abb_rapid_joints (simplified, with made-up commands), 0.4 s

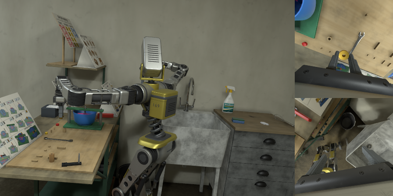R joints 3 115 22 116 -57 99 -147, 308 -349 298, 0 0 -100, 0 -100 0, 110. L joints 94 75 -86 100 -88 97 -108, 412 401 153, 0 0 -100, -73 69 0, 30. Torso joints 414. Base. Camera -757 1244 580, 54 -82 -20, -82 -56 9
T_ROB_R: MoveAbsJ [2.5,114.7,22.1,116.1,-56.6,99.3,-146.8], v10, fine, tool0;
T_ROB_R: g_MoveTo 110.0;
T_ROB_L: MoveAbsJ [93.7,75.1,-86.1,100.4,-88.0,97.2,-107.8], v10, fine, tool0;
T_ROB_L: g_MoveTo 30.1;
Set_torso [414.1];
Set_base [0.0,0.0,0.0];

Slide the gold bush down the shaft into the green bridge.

T_ROB_R: MoveAbsJ [2.6,114.7,22.1,116.1,-56.6,99.3,-146.8], v10, fine, tool0;
T_ROB_L: MoveAbsJ [97.6,60.3,-85.4,101.1,-84.1,100.2,-91.8], v300, fine, tool0;
T_ROB_L: g_MoveTo 0.0;
Set_base [0.1,0.0,0.0];
